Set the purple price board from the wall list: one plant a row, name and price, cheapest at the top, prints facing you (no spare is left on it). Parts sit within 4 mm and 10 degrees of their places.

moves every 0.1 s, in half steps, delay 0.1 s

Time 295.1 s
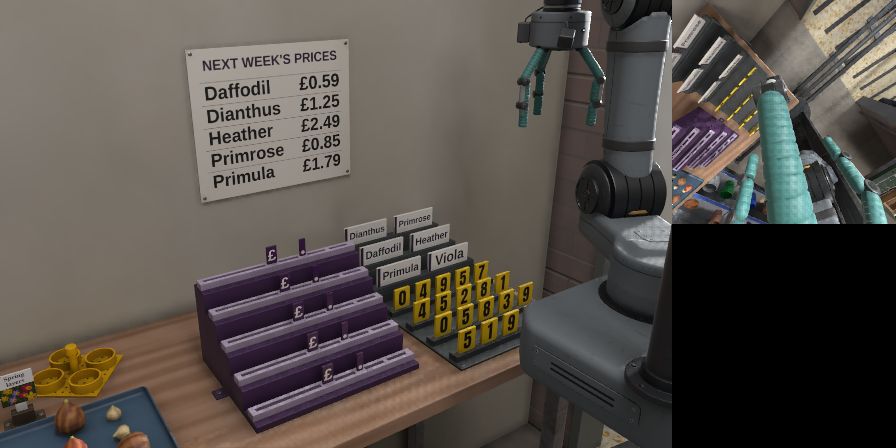C521 R599562531500600500586500551128e607505476

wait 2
R500502500e501492496
Re499482494
Re500474492
Re500468492
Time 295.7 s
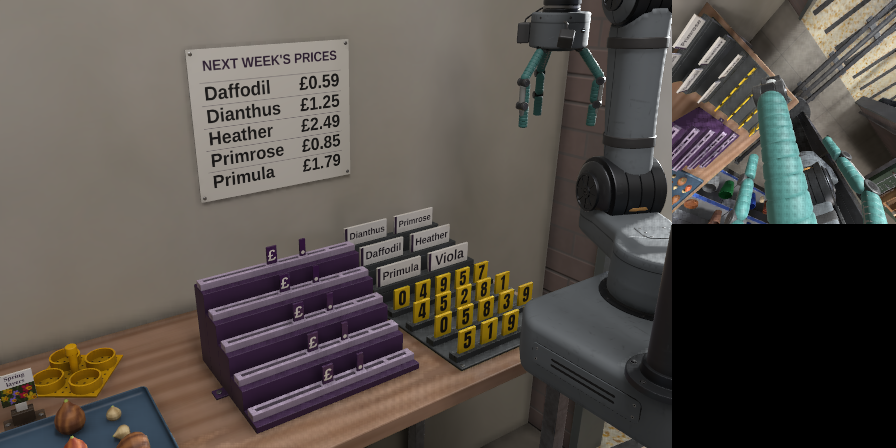C521 R599562531500600500586500552128e607503475

Re498464491
Re497462493
Re499462494
Re499464496
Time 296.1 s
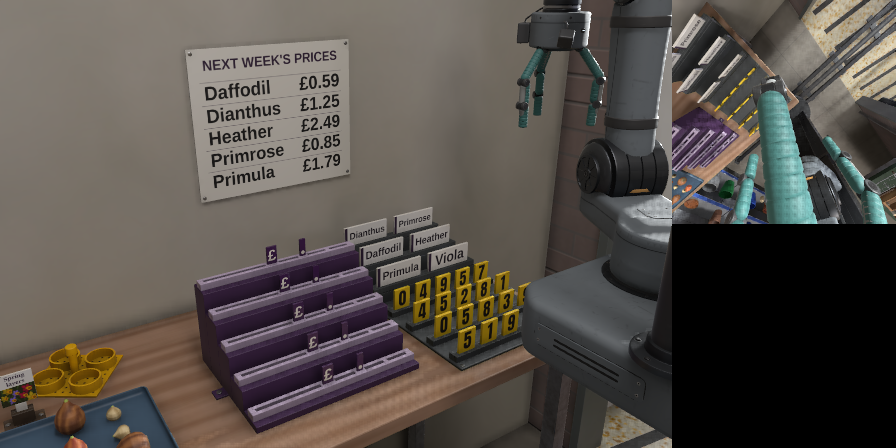C521 R599562531501600499586500552128e606493473

Re499466496
R500498500e498472498
Re500478498
R500498500
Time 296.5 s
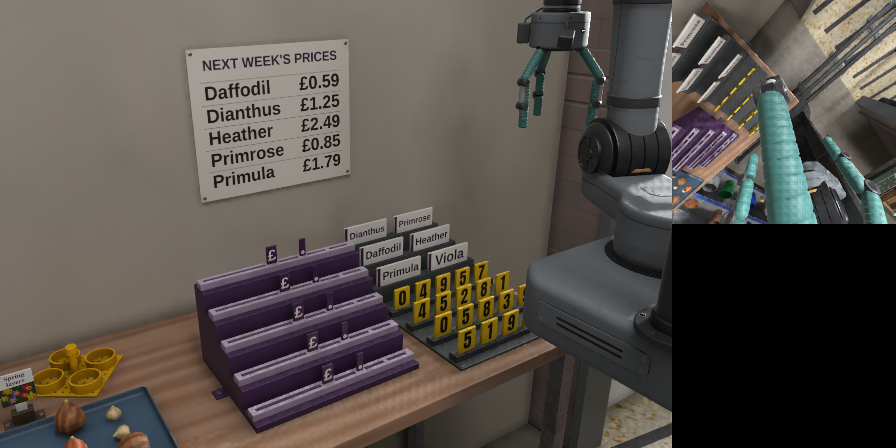C521 R599562531501600499586500552128e606488473

hold
hold
hold
hold
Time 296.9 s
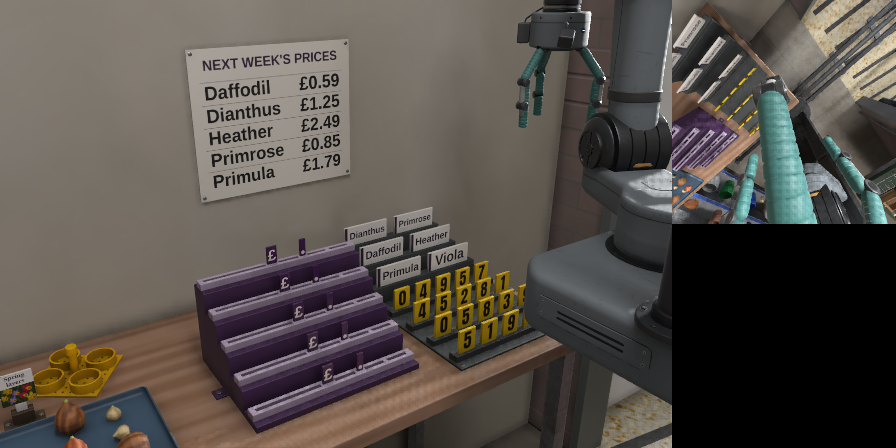C521 R599562531500600500586500552128e606487473

B500504500
B500515500
B500525500
B500527500
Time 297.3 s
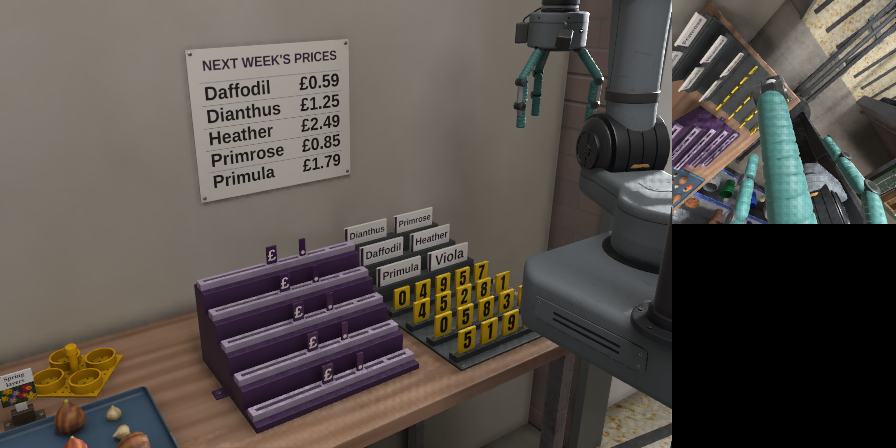C521 R596562529500600499586500552128e604487472

B500517500
hold
hold
hold
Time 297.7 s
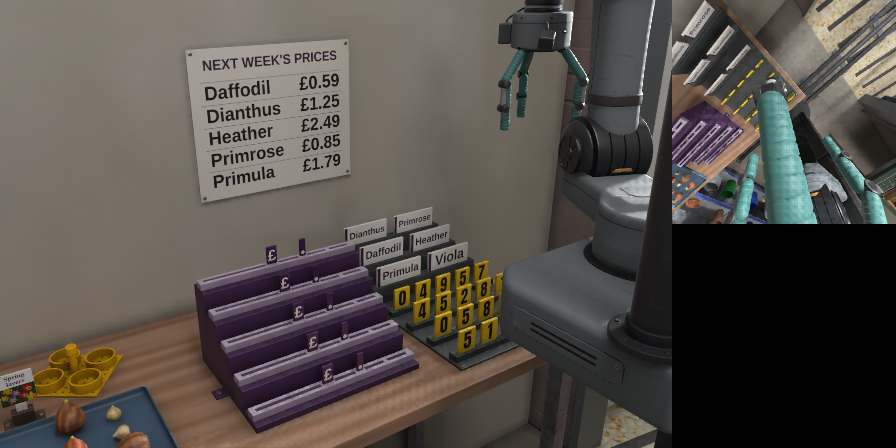C521 R590562526501600500586500552128e597487467

hold
hold
hold
hold
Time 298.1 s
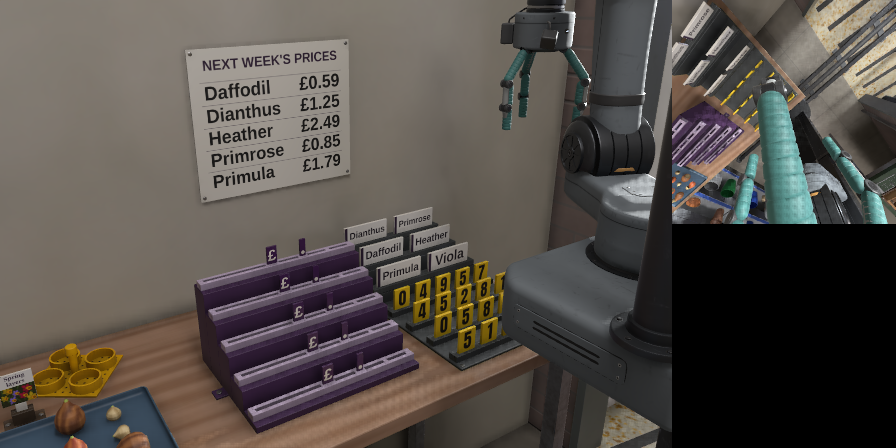C521 R590562526501600500586500552128e598487468

R495518485500494500500
R487538465500486500500
R483554447500480500500
R481566437500476500500
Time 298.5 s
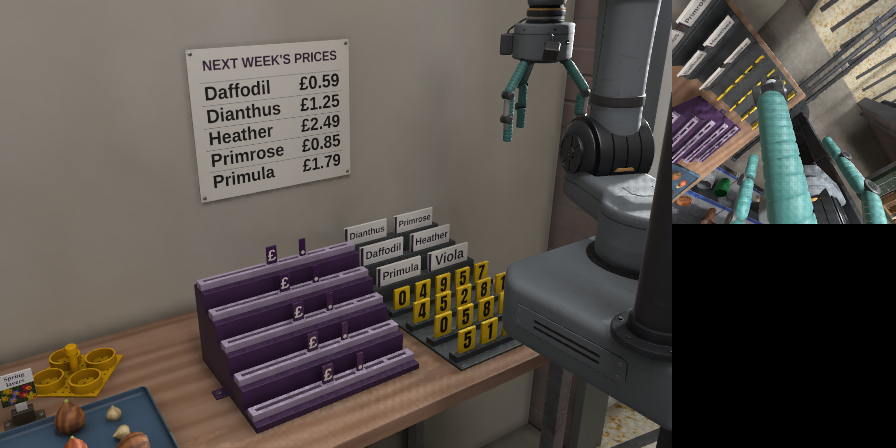C521 R588568521501600500582500558128e598487464

R480572432500474500500
R479570434500474500500
R481560443500476502500e535504481
R484550452500480502500e555502499
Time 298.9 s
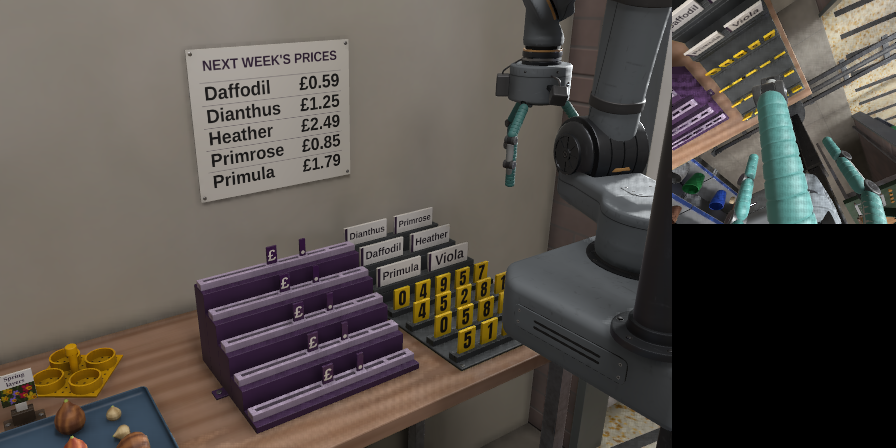C521 R583585505501600501567499574128e601488453

R491546457498484502500e549500510
R489538463498488502500e543498519
R490530471500490502500e543494530
R491526474500490502500e538494535
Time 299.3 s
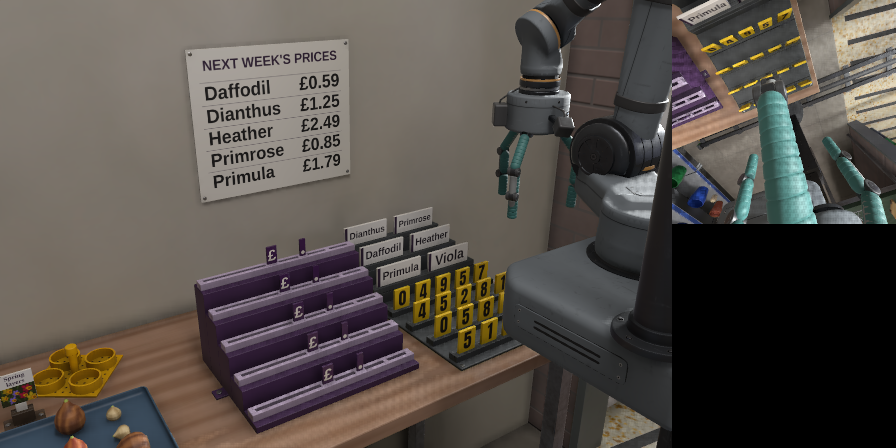C521 R581594497501600501559499581128e611488457

R494526472498490502500e524496532
R493526474498490502500e511498525
R489530473500490502500e502498521
R489536467500488502500e494500517
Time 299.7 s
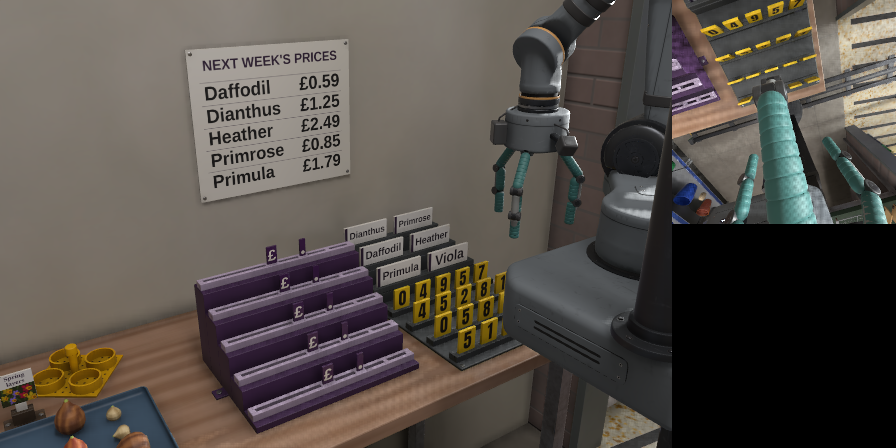C521 R579599492501600500553499585128e614487462

R490530469500488502500
R495514485
hold
hold
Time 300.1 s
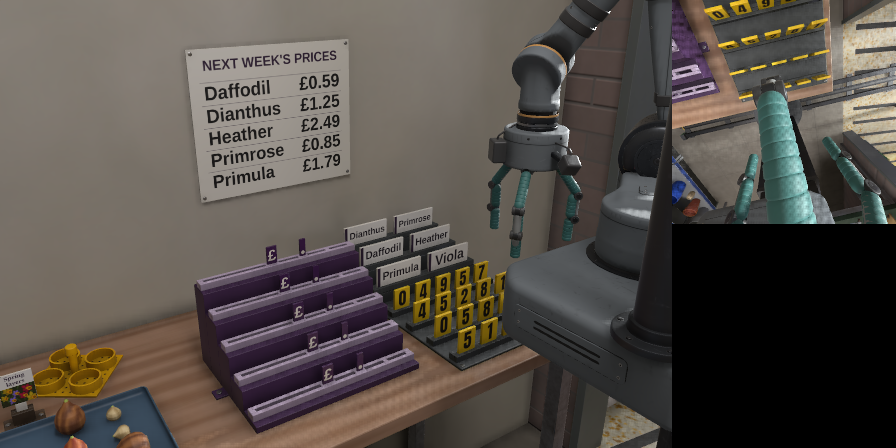C521 R578604487500600501548499588128e612487465

hold
hold
R493502525500500500460
R484504554500500500460e473510531
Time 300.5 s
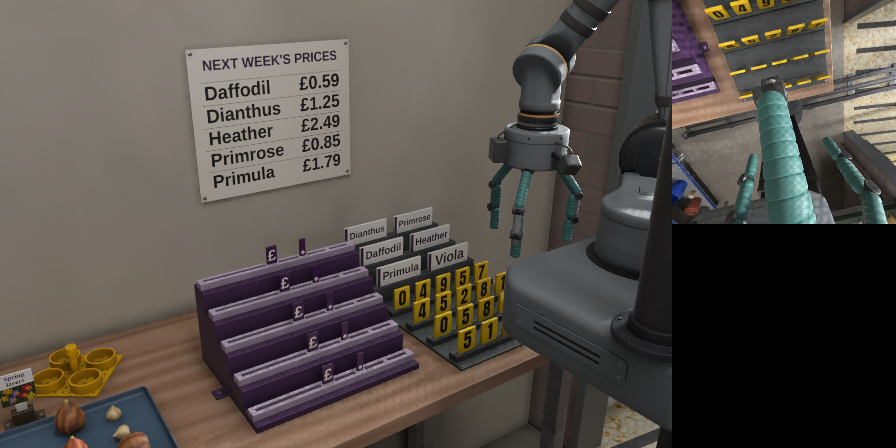C521 R578604488500600500548500588128e612487465

R474506582500500500460e463516547
R471508596500500500460e457520558
R467508606500500500460
R465508607502500500460
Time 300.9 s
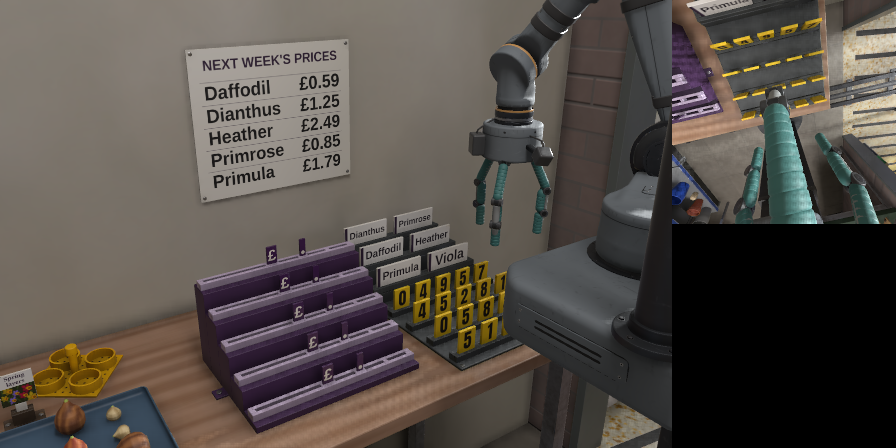C521 R572605506500600499548501588101e604490475

R467508606504500501460
R468508604504498501460
R467508606502498500460
R465508605502500500460
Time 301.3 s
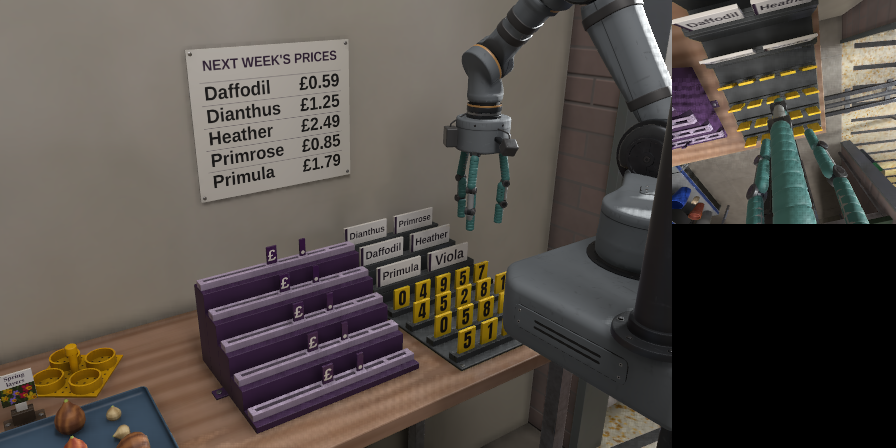C521 R565607529500600499547501588065e594497491

R465508605
R465506605
R465508605
R465512605
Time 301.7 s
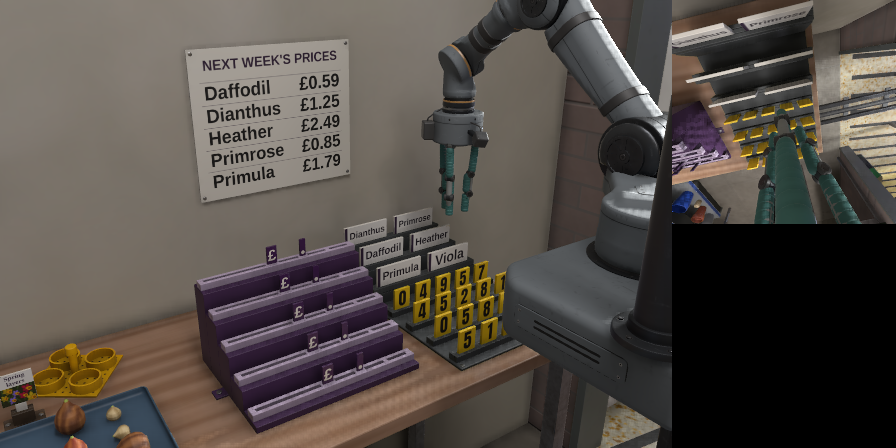C521 R558609552500600498547502588030e586507507

R469526600
R472540586
R482550555
R491550525
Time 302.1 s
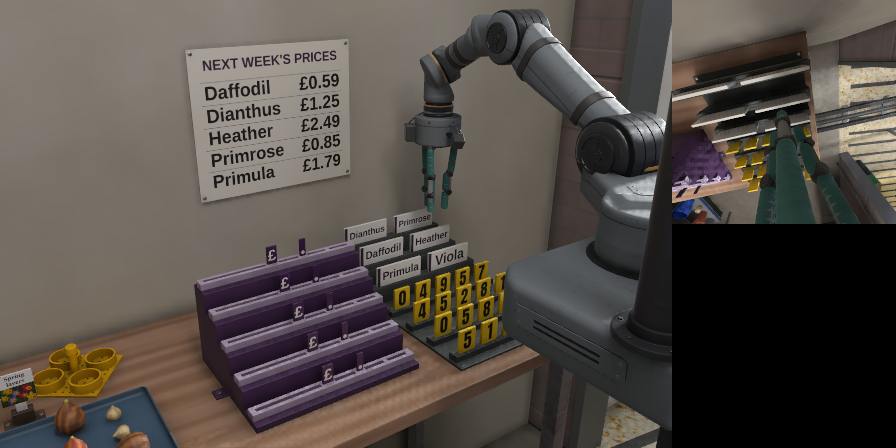C521 R551616572500600498547502588030e577522522

R497530505
hold
hold
hold
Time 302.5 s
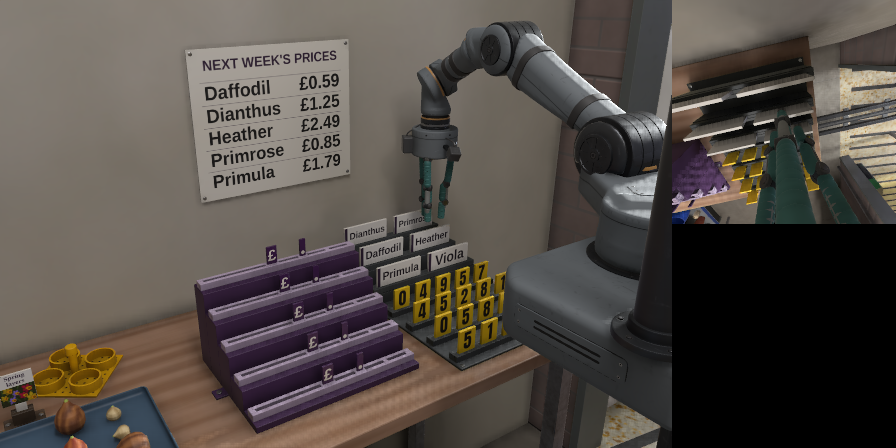C521 R551622574500600499547501588030e575527524

R500520498
R501538496
R500540498
R500534500502500500492e503522505
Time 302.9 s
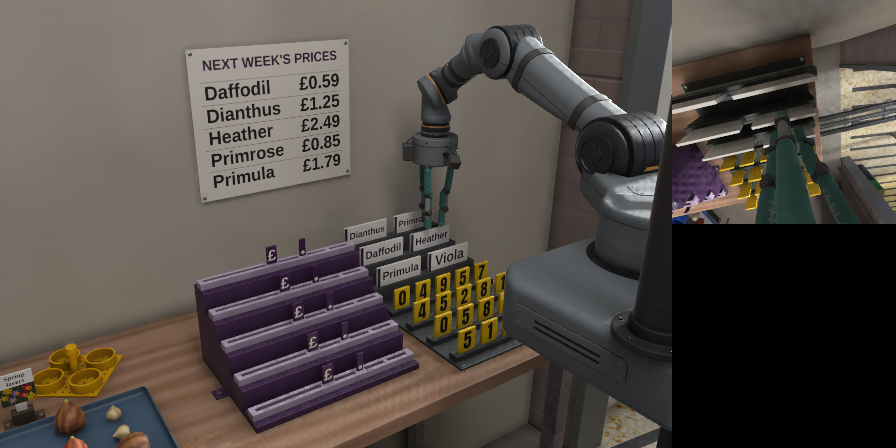C521 R551628573500600499547501588030e575529525

R500530500
R502522500
R500512500
hold
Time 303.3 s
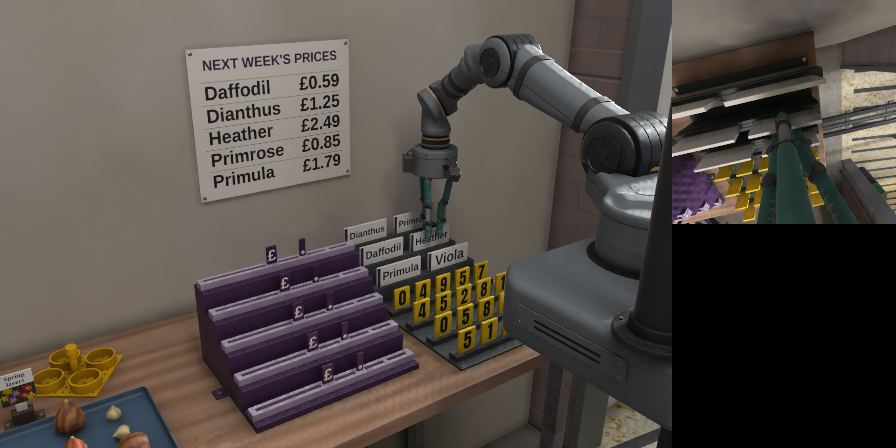C521 R551633573500600500547500588022e575533526

hold
R500500500500500500478
R500500500
hold
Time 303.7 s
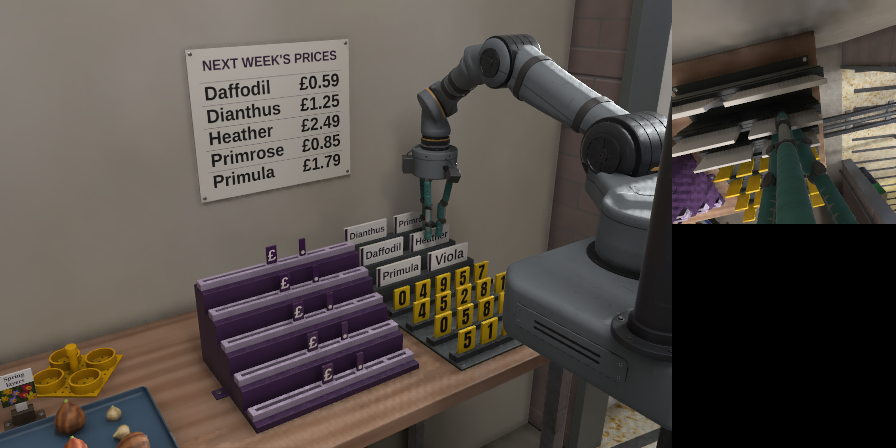C521 R551633573500600500547500588019e575533526

hold
hold
hold
R500496500
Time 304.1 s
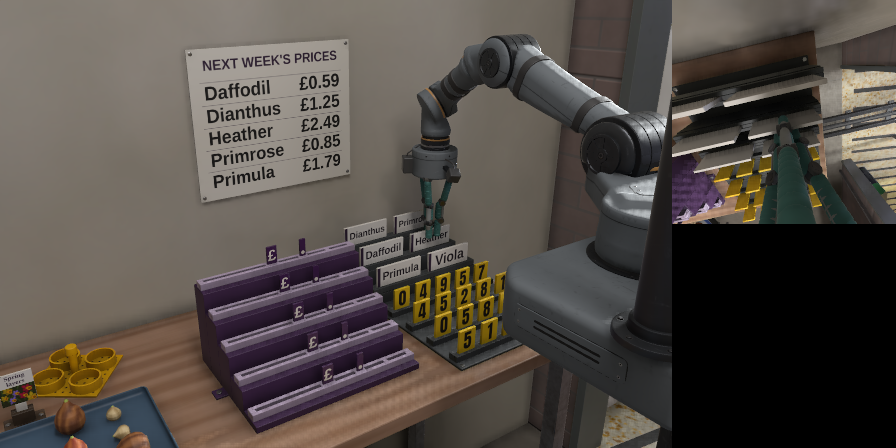C521 R551633573500600500547500588012e575533526

R500474500
R500446500
R497418495
R491406484
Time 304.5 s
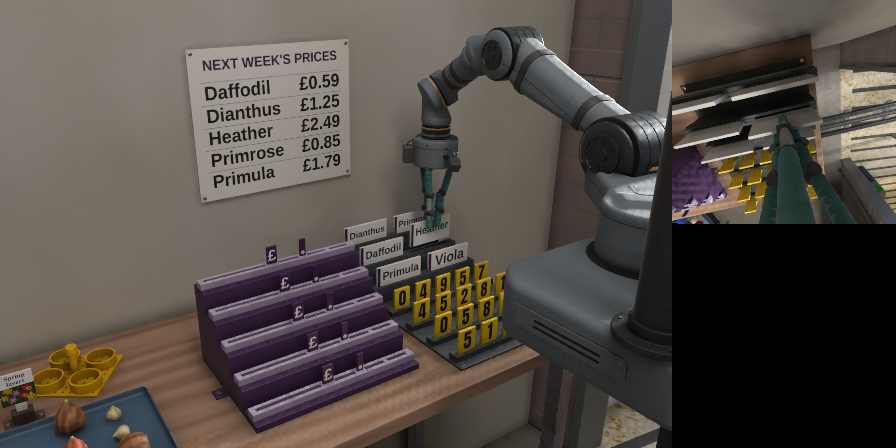C521 R551625573499600501547500588011e576529524

R473428453
R455456423
R446472409
R446476407
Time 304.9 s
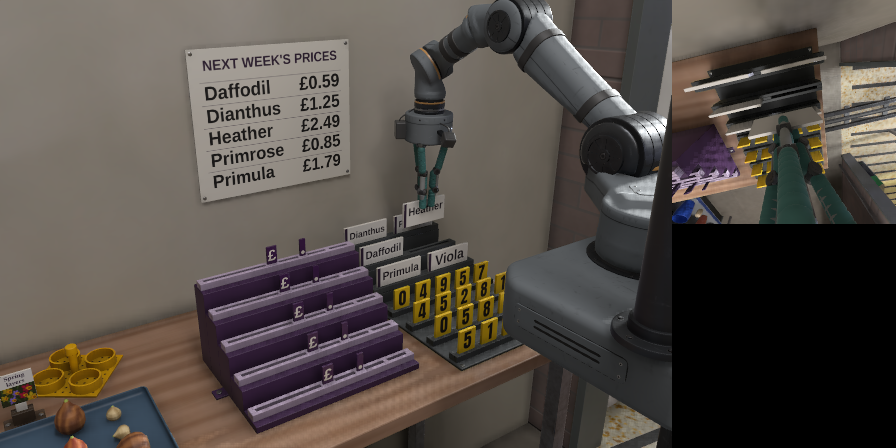C521 R544610561499600501547499588011e575517516

R448480407
R448480407
R446480407
R446478407
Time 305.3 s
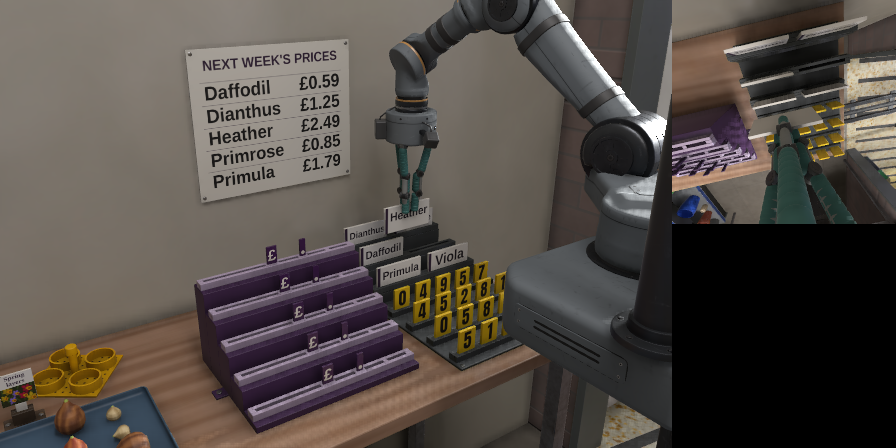C521 R533606541500600501547499588011e571508503

R446480407e479484453
R446486407e479494457
R448498409e474494460
R446506407
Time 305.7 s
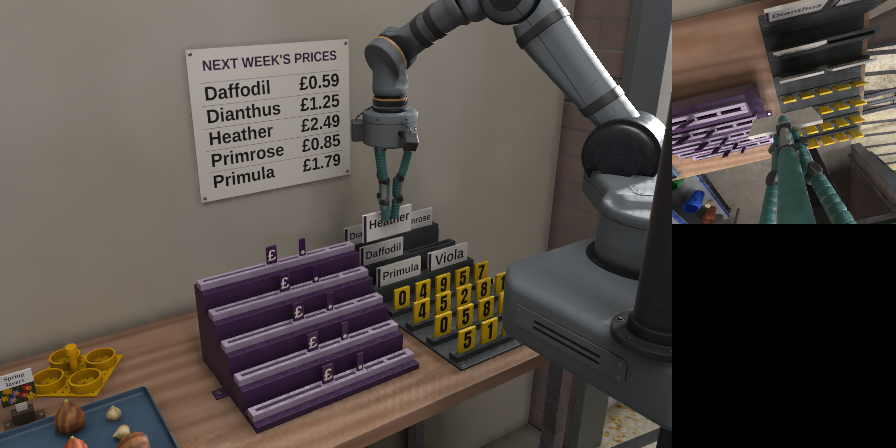C521 R519602517500600501547499588011e565503489

R444512406
R446514409498500500500
R446516407
R446516407
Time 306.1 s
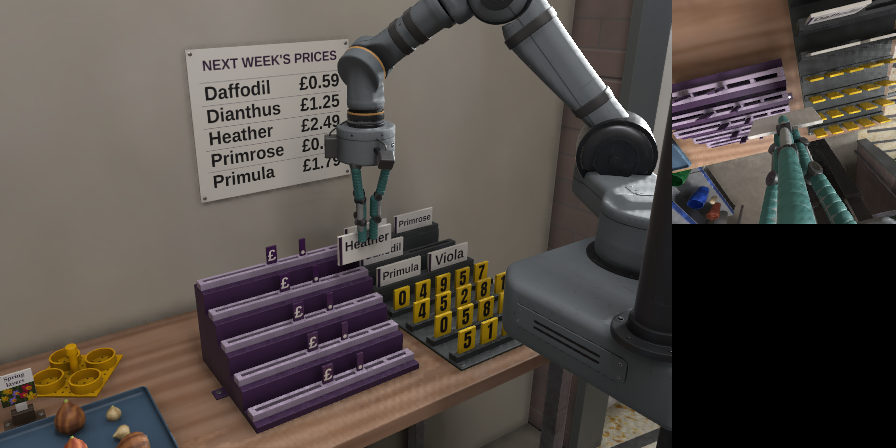C521 R509605499500600501548499588011e558503482

R446518409
R446522407
R448528409
R447530411
